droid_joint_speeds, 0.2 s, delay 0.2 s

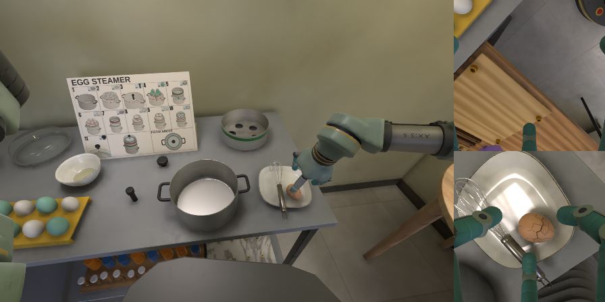R joints 96 45 -106 118 -131 84 32, 498 -193 81, 27 5 -96, -89 -35 -27, 63, tips 0 -40 147, 35 20 147, -34 20 146. L joints 105 23 78 115 -70 -109 -14, 165 588 213, 0 0 -100, 0 -100 0, 142, tips 0 82 147, 71 -41 147, -71 -41 147. Torso joints 378. Base. Head 4 44. Camera 108 7 566, 71 5 -70, 7 -100 0

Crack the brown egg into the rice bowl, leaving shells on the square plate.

[-0.24, 0.16, 0.23, -0.37, 0.80, -0.37, -0.85, 0.65, 0.000, -0.003, 0.003, 0.002, -0.003, 0.003, 0.002, -0.003, 0.003, 0.00, 0.00, 0.00, -0.01, 0.00, 0.00, 0.00, 0.00, 0.000, 0.000, 0.000, 0.000, 0.000, 0.000, 0.000, 0.000, 0.000, 0.000, 0.000, 0.000, 0.00, 0.00, 0.00]
